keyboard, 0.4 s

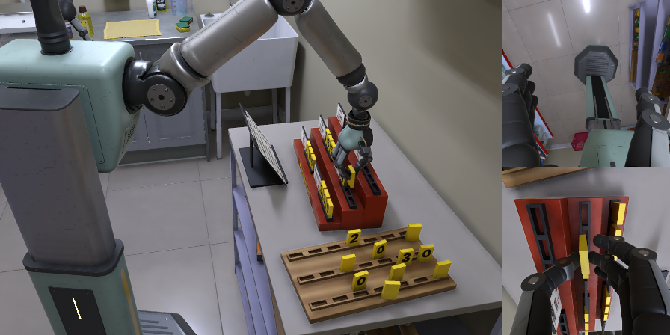R 281 722 1016, 0 100 0, -99 0 -15, 6, tips 0 -15 145, 23 18 147, 0 8 147, -23 18 147. L -554 457 1290, 0 100 0, 100 0 -9, 126, tips 0 76 145, 23 -74 147, 0 -74 147, -23 -74 147. Base. Camera 890, 0 57 82, 100 0 0

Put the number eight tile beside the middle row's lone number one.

R> a2 f17 w2 e2 x6
